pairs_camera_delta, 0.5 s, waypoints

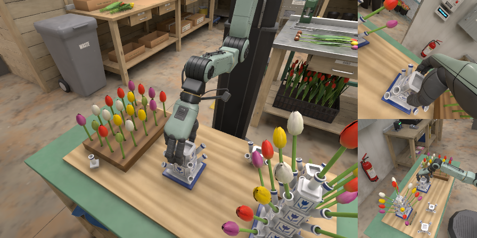R 18 103 645, 3 75 66, -53 57 -63, 73, tips 19 10 149, 31 102 150, 8 102 150, -13 48 77. Camera 1431, -2 -76 -66

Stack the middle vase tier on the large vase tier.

position x=+0 y=-18 z=-15 grip=-4 thumb thumb_x=+0 thumb_y=+5 thumb_z=+0 index index_x=+0 index_y=-2 index_z=+0 middle middle_x=+0 middle_y=-3 middle_z=+0 ring ring_x=+0 ring_y=+0 ring_z=+3
